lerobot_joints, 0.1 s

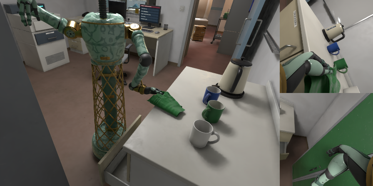R joints 161 60 73 96 108 101 -145, 339 -262 1300, 0 0 -100, 100 0 0, 81, tips 13 -10 103, 18 89 104, 3 90 105. L joints 68 14 18 92 43 114 122, 347 331 924, 89 41 23, 31 -88 35, 0, tips 16 -37 105, 18 -44 106, 4 -33 103. Torso joints 771. Camera 1094 84 1440, -82 13 -56, 12 99 6
{"right_j1.pos": 160.8, "right_j2.pos": 60.3, "right_j3.pos": 72.7, "right_j4.pos": 96.1, "right_j5.pos": 107.5, "right_j6.pos": 100.6, "right_j7.pos": -145.1, "right_grip.pos": 100, "right_thumb_x.pos": 12.6, "right_thumb_y.pos": -10.3, "right_thumb_z.pos": 103.3, "right_index_x.pos": 17.8, "right_index_y.pos": 89.0, "right_index_z.pos": 104.3, "right_middle_x.pos": 3.4, "right_middle_y.pos": 89.6, "right_middle_z.pos": 105.3, "left_j1.pos": 68.2, "left_j2.pos": 13.8, "left_j3.pos": 18.3, "left_j4.pos": 92.4, "left_j5.pos": 43.2, "left_j6.pos": 114.1, "left_j7.pos": 121.8, "left_grip.pos": 0, "left_thumb_x.pos": 16.4, "left_thumb_y.pos": -37.2, "left_thumb_z.pos": 105.3, "left_index_x.pos": 17.6, "left_index_y.pos": -43.7, "left_index_z.pos": 106.0, "left_middle_x.pos": 4.5, "left_middle_y.pos": -33.4, "left_middle_z.pos": 102.6, "t1.pos": 771.1}

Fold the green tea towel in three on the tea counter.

{"right_j1.pos": 160.8, "right_j2.pos": 60.3, "right_j3.pos": 72.7, "right_j4.pos": 96.1, "right_j5.pos": 107.5, "right_j6.pos": 100.6, "right_j7.pos": -145.1, "right_grip.pos": 100, "right_thumb_x.pos": 12.6, "right_thumb_y.pos": -10.3, "right_thumb_z.pos": 103.3, "right_index_x.pos": 17.8, "right_index_y.pos": 89.0, "right_index_z.pos": 104.3, "right_middle_x.pos": 3.4, "right_middle_y.pos": 89.6, "right_middle_z.pos": 105.3, "left_j1.pos": 68.2, "left_j2.pos": 13.9, "left_j3.pos": 18.3, "left_j4.pos": 92.1, "left_j5.pos": 43.0, "left_j6.pos": 113.7, "left_j7.pos": 121.6, "left_grip.pos": 0, "left_thumb_x.pos": 15.0, "left_thumb_y.pos": -60.1, "left_thumb_z.pos": 95.0, "left_index_x.pos": 16.0, "left_index_y.pos": -25.5, "left_index_z.pos": 98.2, "left_middle_x.pos": 4.3, "left_middle_y.pos": -30.8, "left_middle_z.pos": 101.2, "t1.pos": 771.1}
